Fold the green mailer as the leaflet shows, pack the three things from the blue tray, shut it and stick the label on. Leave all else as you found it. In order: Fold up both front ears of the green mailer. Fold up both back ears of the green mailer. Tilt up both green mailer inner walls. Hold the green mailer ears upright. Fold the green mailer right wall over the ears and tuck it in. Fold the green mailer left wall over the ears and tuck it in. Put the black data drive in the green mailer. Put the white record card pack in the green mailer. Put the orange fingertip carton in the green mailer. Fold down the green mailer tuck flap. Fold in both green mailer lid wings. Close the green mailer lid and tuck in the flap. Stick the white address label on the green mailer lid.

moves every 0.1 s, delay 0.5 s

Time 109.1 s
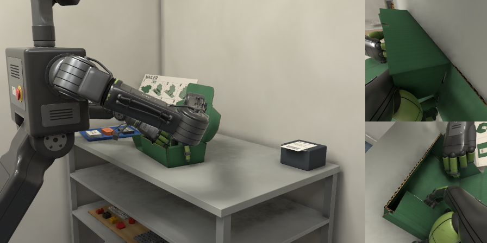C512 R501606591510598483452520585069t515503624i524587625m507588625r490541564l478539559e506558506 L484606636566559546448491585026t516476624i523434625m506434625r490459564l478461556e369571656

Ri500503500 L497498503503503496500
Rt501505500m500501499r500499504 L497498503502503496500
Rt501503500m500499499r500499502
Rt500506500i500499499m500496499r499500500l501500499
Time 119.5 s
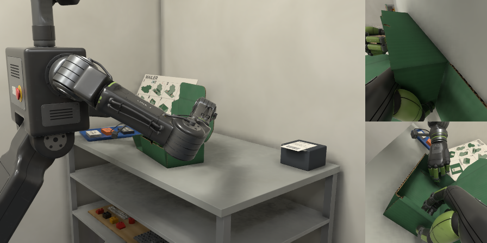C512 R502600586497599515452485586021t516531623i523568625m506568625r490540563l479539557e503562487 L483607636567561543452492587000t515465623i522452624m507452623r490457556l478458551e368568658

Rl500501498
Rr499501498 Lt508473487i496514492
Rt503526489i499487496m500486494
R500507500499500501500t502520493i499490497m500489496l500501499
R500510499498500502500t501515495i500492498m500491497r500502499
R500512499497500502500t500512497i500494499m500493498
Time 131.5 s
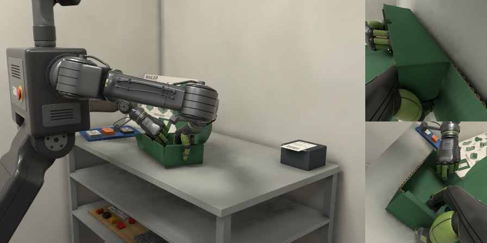C512 R502603584495600508452491587015t516528624i522559623m506558622r489549564l479542552e511539489 L483607636558572538452492588000t515464623i524452624m506449623r490457556l478458551e373565660

R499498499496502496500t503531487m500494497
R499499500495502496500e503488510
R499499500494501496500t503530488i499493498
R499499500494501496500
R499500500494501496500
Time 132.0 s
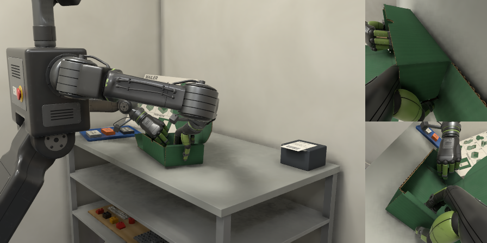C512 R502603584497600505452494587014t516529624i522559623m506558622r489549564l479542551e512538490 L483607636558572538452492588000t515464623i524452624m506449623r490457556l478458551e373565660

R499501500493501495500
R499501500493501495500
R498500500493500496500t503527488i499492497m499491496r500499499
R499500499495500497500
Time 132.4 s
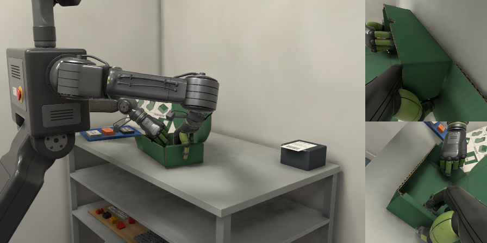C512 R502603584503600497452504588013t516530624i522559623m506558621r489548562l478542551e513534494 L483607636558572538452492588000t515464623i524452624m506450623r490457556l478458551e373565660

hold
Rr500499499
Lt507473487
hold
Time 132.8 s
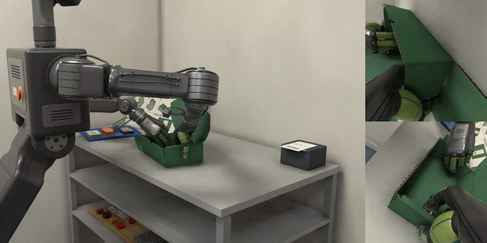C512 R502603584510599487454516587013t516532624i522560623m507560621r489547561l478542551e513531499 L483607636557572538452492587000t516464623i524452624m506450623r490457556l478458551e373565660

hold
R499501498500500500500t504520492i500496499m500495499r500499499
R500503498501500500500t503515495i500499500m500497500
R500503498501500500500t503511496i501500500m500498500
R500503498501500501500t502508497i501500500m499498500r500499498
Rt501506498i500499500m499499500 Li496510495
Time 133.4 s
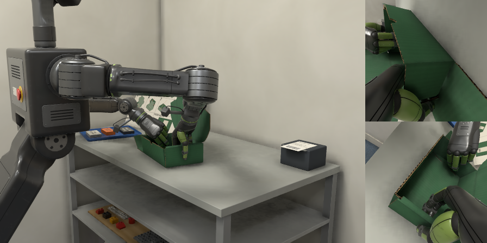C512 R502603584512598484454520587012t516532623i522559623m506560621r489546559l478542551e513530501 L483607636557572538452492587000t516464623i524452624m506450623r490457556l478458551e373565660

Rt501505499i500500501m500498500
Rt501505499
Rt501505499m500499500
Rt501510498i499495499m500495499r501498499
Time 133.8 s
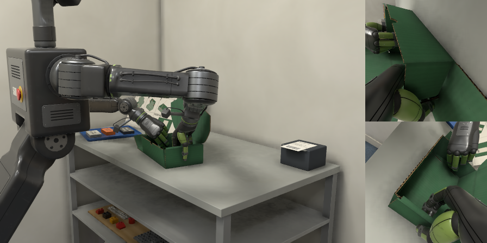C512 R502604584511598486454517587014t517532623i523561623m506561622r489545559l478542551e513531500 L483607636557572538452492587000t516464623i524452624m506450623r490457556l478458551e373565660

R500501497503501501500t503520494i499490497m500490497l500499501
R500500497505501503500t504529489i498486495m499486494
R500500496506500504500t504530488
R501500496507500503500t504532487i498488496m499487494
Rt504533486i499490496l500501499
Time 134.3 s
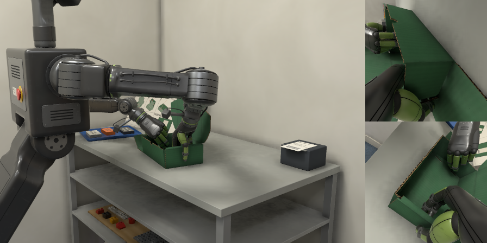C512 R502604584511598486454517587017t517530624i523563625m506561623r489545558l478542551e513531500 L483607636557572538452492587000t516464623i524452624m506450623r490457556l478458551e373565660

R501501496503502502500m501490495r500499499
R501501497
Ri499492497
hold
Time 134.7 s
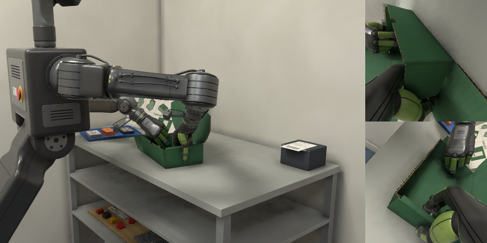C512 R502604584508599492452511587012t517530624i522558623m505557622r490545557l478541552e513533497 L483607636558572538452492587000t516464623i524452624m506450623r490457556l478458551e373565660

hold
R501502497t502528489i499495498m499493496
R501503497t502523492i499497499m499494497
R501504497t502520494i500499500m499496498 Li496511494
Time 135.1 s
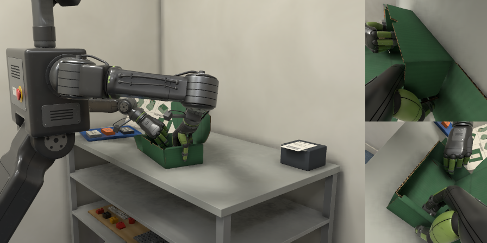C512 R502604584508600494452509588011t517530624i523556623m507556622r490545558l478542551e513533496 L483607636558572538452492588000t516464623i524452624m506450623r490457556l478458551e373565660

R501504498t501518494i500499500m499497498
Rt501517495i500500499
Rt501516496i500500499m500498499
Rt501515496i500501500
R501504497t501515496m500499499
Rt501518495i500499500m500497499r500498499
R501503497503501502500t502528490i499493498m500492497l501499501
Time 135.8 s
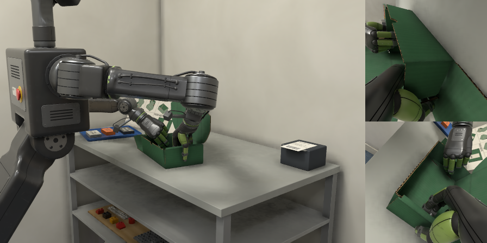C512 R502604584507600494453509588012t517529625i523558624m506556622r490545558l478542551e513534496 L483607636558572538452492588000t516464623i524452624m506450623r490457556l478458551e373565660

R501502497505501503500t503534485i498489496m499489494
R501501496505502504500t503535485i499491497
R502501496505502504500t503537484i499492497m499490494l500501500
Ri499494498m500492496r500499499
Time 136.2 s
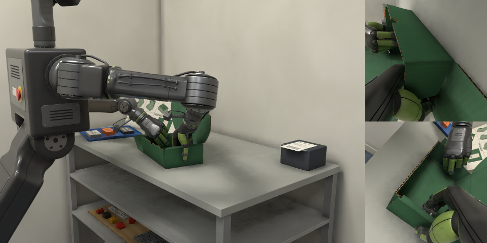C512 R502604584507600495453508588014t517529625i523559624m506557622r490545558l478542551e513534496 L483607636558572538452492588000t516464623i524452624m506450623r490457556l478458551e373565660

R502501497504502503500t503536485
hold
Rt503537483
Rr500498499
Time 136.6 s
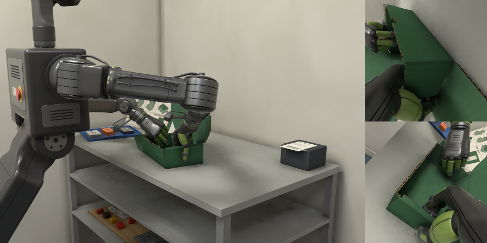C512 R502603584506600498452504588010t517529625i522555623m505553620r490545558l478541552e513534494 L483607636558572538452492588000t515464623i524452624m506450623r490457556l478458551e373565660

Rt503536484
hold
hold
R502501497505502506500t502531488i500497499m501495498r500499499l500500499
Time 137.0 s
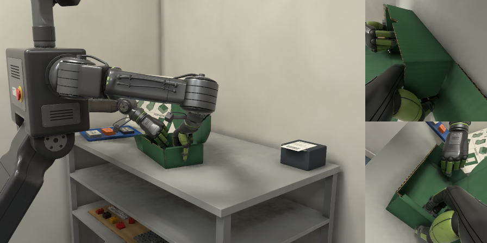C512 R502603584505600500452503587009t517529625i522555623m505553621r490546559l478542551e513535493 L483607636558572538452492588000t515464623i524452624m506450623r490457556l478458551e373565660

R503499496507502509500t501527490i500498499m501497498
R503500496506503508500t501525492i501500500m501498499
Rt501524492i500501500m500499499r500498499
Rt501523493i500502501 Lt508473487
Rt501522493m500499500
Rt502525492i501500500
R502502497503502505500t503535486i499492496m500493497r500498499l501500501
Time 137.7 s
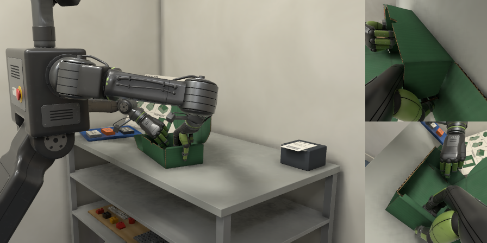C512 R502603584501600503451498587011t517528625i522555623m506553621r489547560l478542551e512537491 L483607636558572538452492588000t515464623i524452624m506450623r490457556l478458551e373565660

R502502497505502507500t504539483i498489495m499491495
R502503496506502507500t504540483i498492497
R503503496506502507500t504539483i499496498r500498499
R503503496507503508500i500498499m500496498l500500499
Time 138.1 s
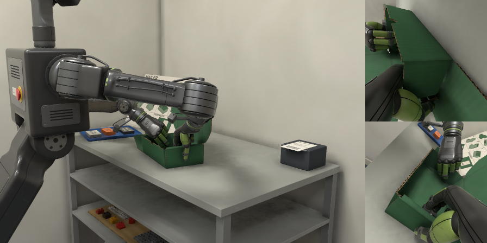C512 R502602584499600505452495587014t516527625i523557624m506555621r489547560l478542551e512537490 L483607636558572538452492588000t515464623i524452624m506449623r490457556l478458551e373565660

R503504496507503508500r500499499
R503504496505503507500t505540483
Rr500498499
R503505497t505541482r500498499
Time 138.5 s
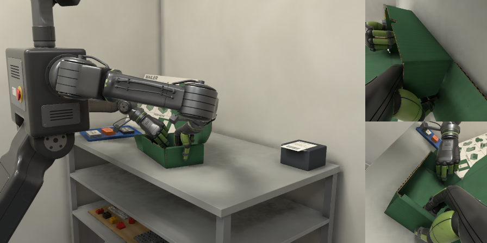C512 R501602584495600509451490587010t516527626i522552622m505551620r489547561l479542551e511539489 L483607636558572538452492588000t515464623i524452624m506449623r490457556l478458551e373565660

hold
hold
R502503497503504501500t505537485i500499500m500497498e498500493
R501501497504504497500t504532488i501502501m500499499
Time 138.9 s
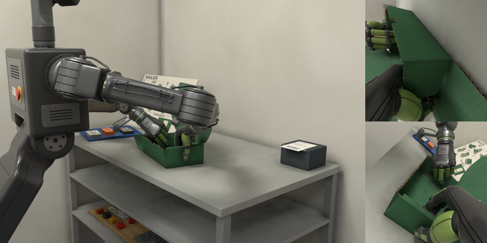C512 R501602584491598515451482586011t516526626i522553622m505551621r489548562l478542551e511542486 L483607636558572538452492588000t515464623i524452624m506449623r490457556l478458551e373565660

R500499497504505495500t503528490i501503501m500500499
R499497496505505494500t501524492i501503501
R499496497504503497500t501521493m500498499
Rt500512496i499496499m500492497
Rt500509497i499495499r500499499
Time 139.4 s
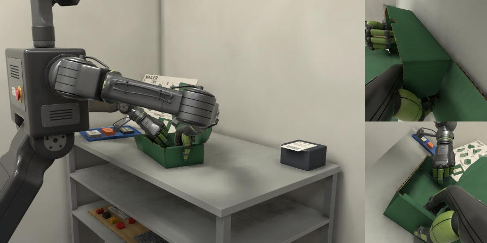C512 R502602584493598516452483586010t516527625i522553622m506552621r489549563l478542551e510541486 L483607636558572538452492588000t515464623i524452624m506449623r490457556l478458551e373565660

R500499500501501500500t500509498
Rt500509498i500497500m499493497r500499499
Rr500499499
Rt500509497
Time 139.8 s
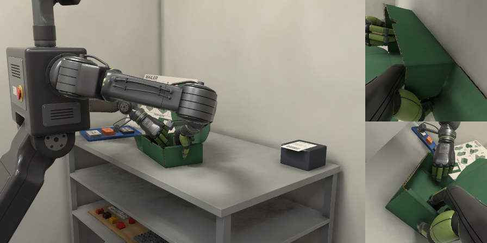C512 R502601583503598520453484587005t517538623i524559624m506558623r489547561l478542550e510539482 L483607636557572538452492587000t516464623i524452624m506451623r490457556l478458551e373565660

Rt500508497r500499499
R498498499r500499499
Ri499498499
R498498499r500499498
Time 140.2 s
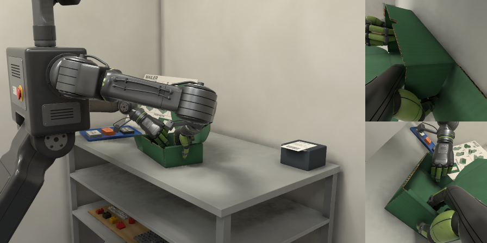C512 R502601583503598521454483587005t517537624i523558625m506557624r489546560l478542550e510539482 L483607637557573538452492587000t516464623i524452624m506451623r490457556l478458551e373565660

Lt508473487i496512494
hold
hold
Rt501514495i499492497m499488494r501498499l500500501
Rt503525489i498487495m499484490
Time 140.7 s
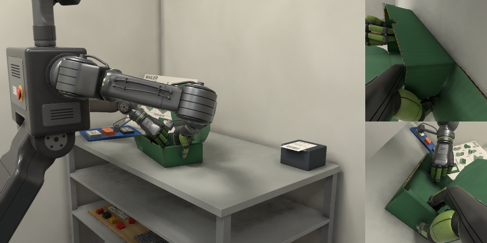C512 R502601583503598521454483587005t517537624i523558625m506557624r489545559l478542550e510539482 L483607637557573538452492587000t516464623i524452624m506451623r490457556l478458551e373565660

R499498499t503527487i498486494m499482489
Rt503527487r500500499
hold
Rm497482489
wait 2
R499501500498500501500t501521491i498492497m498486491r500500499
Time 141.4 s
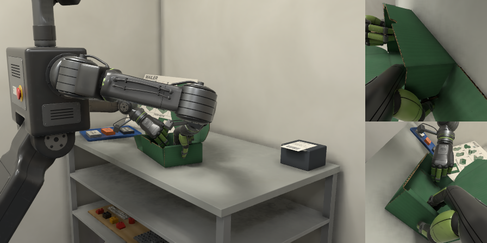C512 R502601583503598521454483587003t517538623i523557624m507556623r490543557l478542551e510539482 L483607637557573538452492587000t516464623i523452624m506451623r490457556l478458551e373565660

R499503501496500502500t501517494i499494498m498487493
R499504502495499503500t500513496i499495499m497489494
R499505502495499502500t500512496i499495498m497490495
R499507501495500501500t500511497i499496499m499491496
R499510501496500501500t500510497i500497499m500492497
R499512501495500502500i500498499m499493497
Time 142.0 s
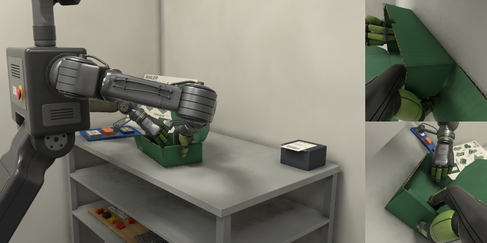C512 R502601583502598519454484587003t518538623i523557624m508556623r490543556l478542551e510539482 L483607636557573538452492587000t516464623i523452624m506450623r490457556l478458551e373565660

R500513500495500502500t499513496i499498499m499499501
R500515500495500502500t499512496i499498499
R500517500495500502500m500499500
R500517500496500502500
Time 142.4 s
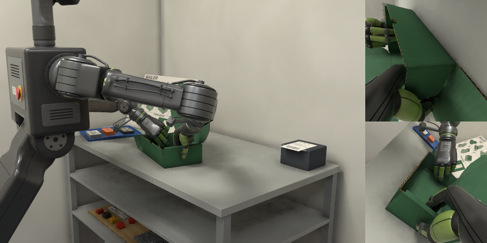C512 R502602584500599513454488588004t517536624i523556624m506555623r490543555l478542551e511538486 L483607636557572539452491587000t516464623i523452624m506451623r490457556l478458551e373565660

hold
hold
R500516499495500503500t500515495i500497499m500497499
R500516499493500502500t501525490i499492497m500493497r499500504
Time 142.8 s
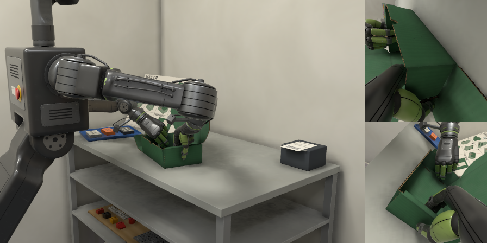C512 R501602584499600509454492588005t517535624i523556624m506555624r490543554l478542551e512538489 L483607636557572539452491587000t516464623i523452624m506451623r490457556l478458551e373565660

R500516499492501502500t502532485i498489495m499489494
R500516499492501502500i498489495r500500503e502498514
R500516499491500502500t502533484i498488495e501500513
R500515499491500502500e501502514
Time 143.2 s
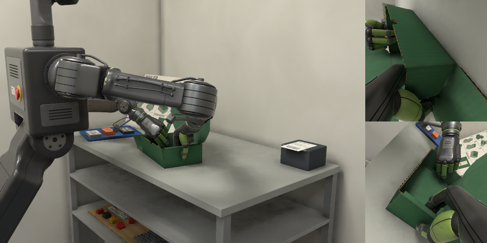C512 R501602584500600507453494588005t517535624i523555624m506555623r490543553l478542551e512537490 L483607636557572539452491587000t516464623i523452624m506451623r490457556l478458551e373565660

R500515499492501502500
R500515498493501501500
R501514498493500501500
R501514497492500501500
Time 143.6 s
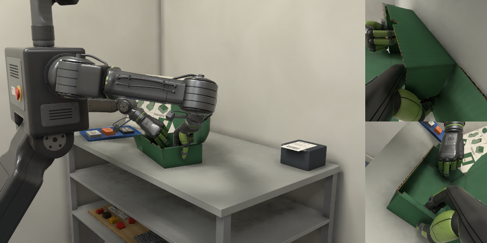C512 R502602584501600499454501589003t517536624i523554624m505554623r490543553l478542551e513535493 L483607636557572539452491587000t516464623i523452624m506451623r490457556l478458551e373565660

hold
hold
hold
L501500500500500500500
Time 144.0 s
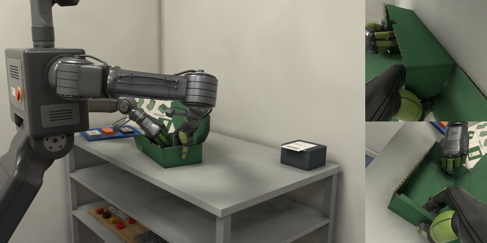C512 R502603584502599490454510588003t517536624i523554624m505553622r490543554l478542551e513533498 L483607636557572539452491587000t516464623i523452624m506451623r490457556l478458551e373565660

hold
hold
hold
L501500500500500500500
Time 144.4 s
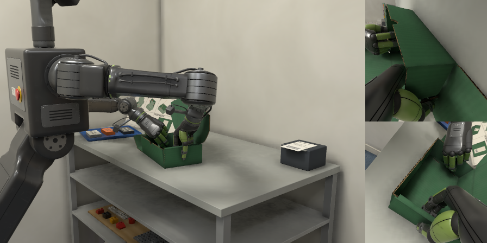C512 R502603584502599484454515588003t517535624i523554623m505553622r490543555l478542551e513532501 L482607637557572539452492587000t516464623i523452624m506451623r490457556l478458551e373565660

hold
hold
hold
Lt505480492i497509496m499509495
Lt501494498i499503499m500503499
